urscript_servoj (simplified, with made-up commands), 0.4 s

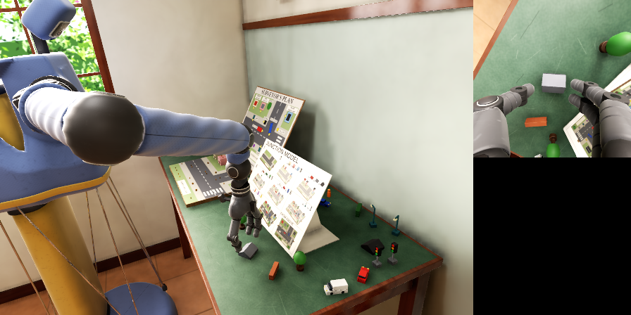R joints 104 69 -125 117 -69 -5 95, 588 -484 63, 0 0 -100, 77 64 -1, 66, tips 0 -45 176, 15 44 178, -15 43 178. Torso joints 764. Base. Camera 384 -1256 702, 23 89 -39, 95 -29 -10
servoj([1.8132, 1.2060, -2.1733, 2.0412, -1.2035, -0.0953, 1.6664])
rq_move(144)
set_thumb([0.000, -0.045, 0.176])
set_index([0.015, 0.044, 0.178])
set_middle([-0.015, 0.043, 0.178])
set_torso([0.764])
set_base([0.000, 0.000, 0.0000])

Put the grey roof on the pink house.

servoj([1.8128, 1.2034, -2.1720, 2.0419, -1.2041, -0.0948, 1.6696])
set_thumb([0.000, -0.045, 0.177])
set_middle([-0.015, 0.044, 0.178])
set_base([0.000, 0.000, 0.0007])
